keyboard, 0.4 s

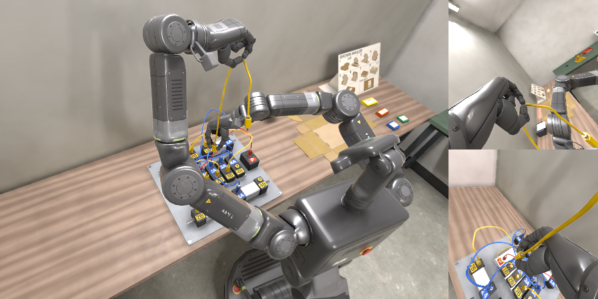R 36 722 628, -10 97 -23, -88 2 47, 12, tips 15 31 125, 24 58 126, 6 57 125, -10 40 66, -21 39 60. L 83 355 600, 46 82 35, -66 58 -48, 0, tips 18 -38 107, 19 -52 108, 6 -45 63, -10 -43 56, -22 -42 51. Base. Camera 1863, 7 76 64, 100 -10 0

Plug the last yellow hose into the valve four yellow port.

R> x12 thumb 1 11 -4 index -1 -6 -2 middle -1 -5 -3 ring 1 0 -4 little 1 1 -5
